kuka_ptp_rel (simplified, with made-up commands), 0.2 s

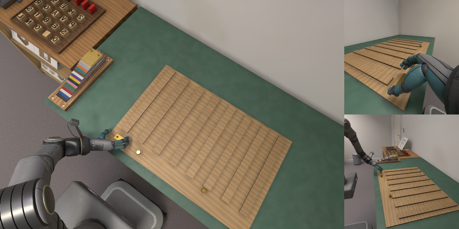R joints -37 23 20 130 105 -73 26, 393 157 898, 72 4 -69, 15 -98 10, 66, tips 12 0 104, 18 78 106, 3 79 106. Torso joints 511. Base. Camera 324 -107 1702, 30 17 -94, 58 -81 4

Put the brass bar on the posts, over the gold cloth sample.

PTP_REL {A1 0.04, A2 0.06, A3 -0.06, A4 -0.01, A5 -0.13, A6 0.07, A7 0.09}
GRIP(66.0)
SET_base({forward -9.1, left -10.6, turn_left -0.01})
